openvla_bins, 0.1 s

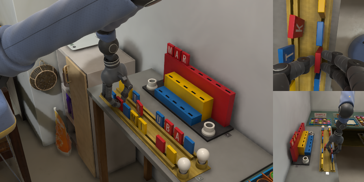R -72 37 1378, 12 79 60, -84 40 -36, 10, tips 0 -17 177, 15 16 178, -15 16 178. Camera 841, 0 -84 -54

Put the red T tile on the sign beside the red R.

128 127 127 128 128 128 0 128 127 127 128 130 127 128 130 127
